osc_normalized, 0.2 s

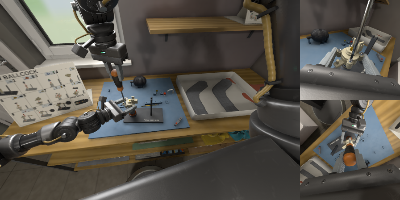R 477 15 1157, 0 -1 -100, 56 83 -1, 28. L 488 -10 966, 46 -86 -22, -88 -47 0, 72. Base. Head -16 50. Camera 124 -21 1399, 62 -18 -76, -28 -96 0

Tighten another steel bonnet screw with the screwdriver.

[-0.006, 0.002, -0.008, 0.000, 0.000, 0.000, 0.99, 0.000, 0.000, 0.000, 0.000, 0.000, 0.000, -0.13, 0.000, 0.000, 0.000, 0.000, 0.000]
